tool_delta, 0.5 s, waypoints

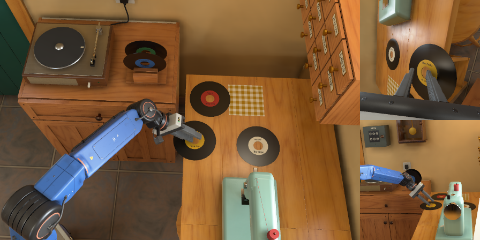R 68 1342 576, 72 70 -5, -70 72 4, 35. Camera 2131, 1 90 44, 100 -1 0

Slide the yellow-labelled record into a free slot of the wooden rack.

R499543433521500500501
